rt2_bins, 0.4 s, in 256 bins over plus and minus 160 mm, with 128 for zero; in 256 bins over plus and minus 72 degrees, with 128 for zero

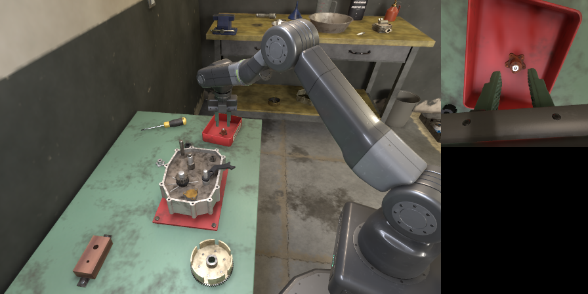R 667 -336 58, 0 0 -100, -92 -40 0, 34. Camera 277 477 676, 34 -69 -64, -90 -43 -1

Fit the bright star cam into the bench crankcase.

0 153 177 144 128 128 139 169
